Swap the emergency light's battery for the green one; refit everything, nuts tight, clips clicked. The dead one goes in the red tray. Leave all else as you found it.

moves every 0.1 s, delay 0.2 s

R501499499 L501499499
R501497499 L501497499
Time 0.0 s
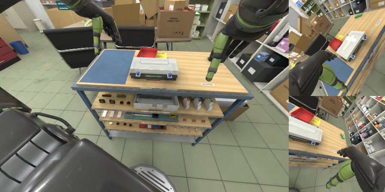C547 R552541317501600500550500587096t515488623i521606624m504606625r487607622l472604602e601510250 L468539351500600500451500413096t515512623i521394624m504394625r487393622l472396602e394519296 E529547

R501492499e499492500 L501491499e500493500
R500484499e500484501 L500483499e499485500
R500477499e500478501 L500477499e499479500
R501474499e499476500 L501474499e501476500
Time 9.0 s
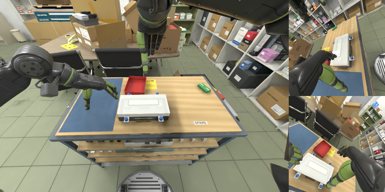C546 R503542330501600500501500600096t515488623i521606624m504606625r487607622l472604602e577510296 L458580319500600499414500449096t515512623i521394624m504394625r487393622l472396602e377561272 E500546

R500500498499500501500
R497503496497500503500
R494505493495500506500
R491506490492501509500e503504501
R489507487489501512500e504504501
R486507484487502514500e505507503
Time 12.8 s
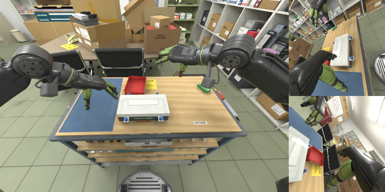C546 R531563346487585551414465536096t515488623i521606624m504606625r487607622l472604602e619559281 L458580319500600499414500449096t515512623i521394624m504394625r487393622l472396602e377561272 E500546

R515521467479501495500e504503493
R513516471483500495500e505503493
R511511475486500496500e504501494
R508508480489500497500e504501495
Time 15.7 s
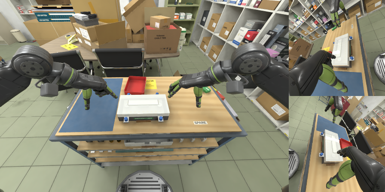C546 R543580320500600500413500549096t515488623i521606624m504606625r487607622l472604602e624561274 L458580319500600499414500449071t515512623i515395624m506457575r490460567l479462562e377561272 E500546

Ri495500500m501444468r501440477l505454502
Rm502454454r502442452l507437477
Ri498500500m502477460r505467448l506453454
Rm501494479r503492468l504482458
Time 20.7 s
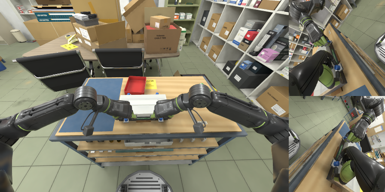C546 R522611317500597525400501497009t517530606i518564607m506543574r490540566l478539559e614578281 L479611317499597526400500498010t517471606i518435608m506457574r490460566l479461559e386578280 E500546

Rt500504498i501494497m500500499r500500499l500500499 Lt502484492i503515491m500500497r500500497l501500497
R500500499t500506498i501492497m500500497r500500497l500500497 L500500499t500504501i500498501m500500502r500500502l500500501
R500504499t500505498i501494497l501500497 L500504499t500505502i500497502m500500502r500500502l500500502
R500508499i501495499m500500497r500500497l501501497 L500508498m500500502
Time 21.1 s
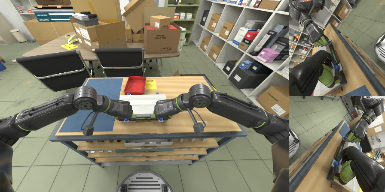C546 R522611317500597525400501497005t518532605i518562607m506543574r490540566l479539559e614578281 L479611317499597526400500498003t518466605i518439607m506457571r490460563l479461557e386578280 E500546

Rt501502500i501496500m500500497r500500497l501501498 L500506499m500500502r500500501l500500501
R501505499t501501501i500498501m500500497l500500498 Lt499500500i499498502
Rt501500501m500500497r500500497l500500498 Lt500499499
Rt501502500i500497500m500501498r500501498l500501499 Lt500495499i500503502
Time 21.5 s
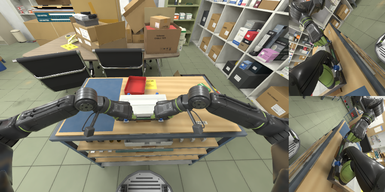C546 R522613317500597526400500497004t517533605i518561606m506543569r490540562l479540555e614579281 L479612317500596526400501498008t518470607i518437607m506457573r490460565l478461559e386579280 E500546

Rt501509496i502491497 L499504499t500498500
Rt502517491i503484492 Lt500499500i500504501
Rt503520488i504481489m500500499r499501499l500501499 Lt500495498i500502500m500499499
Rt503521488i504480488m500500498r499501498l500501498 Lt502486493i502510495m500500498r500499498l501500498
Rm500500497 Lt503478488i504516490m500500497r500500497
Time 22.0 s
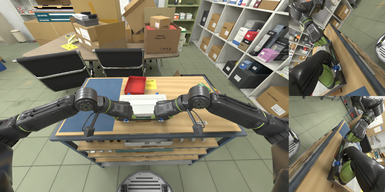C546 R522613317499597526400500497004t518533605i519561606m506544566r490541559l479541554e614579280 L479612317500597526400501498007t517470607i518439607m506457574r490460566l478461559e386579280 E500546

R501504499500500501500i504480489m500501498r500501498 L499504499500500500500t503477487i504519489m500500497l501499497
R501504499500499506500l500500499 L499504499500502495500t503477487m500500497r500500497
R501504499499497511500 L499503499500503489500m500500497r500500497l500500498
R501503499499496513500 L499502499500504486500m500500497r500500497l500500498
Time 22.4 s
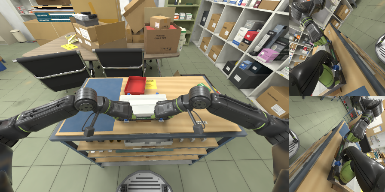C546 R522613317497597526400498497004t517533605i518560607m506545563r490542557l478542552e615579280 L479612317501596526400502498006t517469606i518439606m506457571r490460563l479460557e386579280 E500546

R500502500499496514500 L500501499500504486500i504520487m500500497r500500497l500500498
R500502500499496514500i504479486m500500499r500501499 L501501500500504486500
R500502499500497513500 L502500500500503487500t504479489i505521485m500500497r500499497l500499498e493501487
R499502499500498508500 L502499500500502490500m500500497l500499498
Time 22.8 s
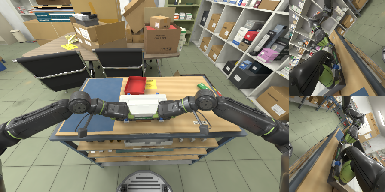C546 R522612317477594524403479492004t518534605i518561608m506545563r490542556l478542551e619581273 L479612317521594526402520504005t517467605i518438608m506457567r491460560l479460554e382579272 E500546

R499502499500499504500 Lt503480491i504522484l500499498
Lt504481490i505521485m500499498r499499499
Lt503481491r499499499l500499499
Rt502519490i504479485 Lm500499499
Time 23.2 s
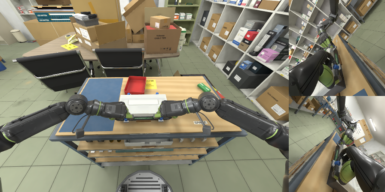C546 R521612317468592524405469489003t518534604i519561608m506545562r490543556l478542551e621582269 L479612317531592525405530506003t517466603i518438609m506457564r491459557l478459552e379579268 E500546

Lm500499499r500499499
Rt501515493i503483489 L502499500500500497500t503479490i505522484
Rt500505498i501494497 L502500500500501494500t504478489i506523483r500499499
Rt500499500i500501500 L502500500501502491500i506524482
Rt500496500i500503500 L502500501501502492500
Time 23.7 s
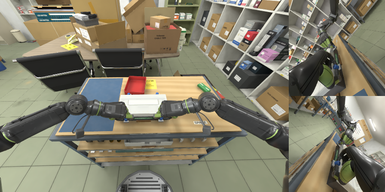C546 R521612317468592524405469489003t518534605i518561608m506545562r490543556l478542551e621582269 L479612317531592525405531506004t517466603i518438609m506455563r490458556l478458551e379579268 E500546

Rt500494501i500505500
Rt500492502i499506499m500499505r500498504l501498502
R500500500500500499500t500492503i499504499m500498507l501498505e500496503
R500495499500501494500t499493504m500499508r500498507l500499504
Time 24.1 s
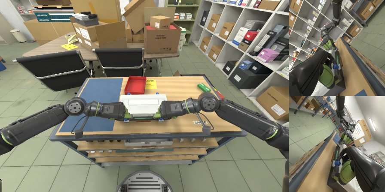C546 R521612317467592524405469489008t518532603i518564609m506545562r490543556l478542551e621582269 L480612317540588524408539509003t517465603i518438609m506455562r490457556l478458551e379581266 E500546

R500490499500503489500t500494504i500499500m500500506r500500504l500499503
R500487500500504487500t500500501i500499500m500500505r500500502l500500502
R500488501501504487500t500503499r500500502
R501492500501503492500l501500502
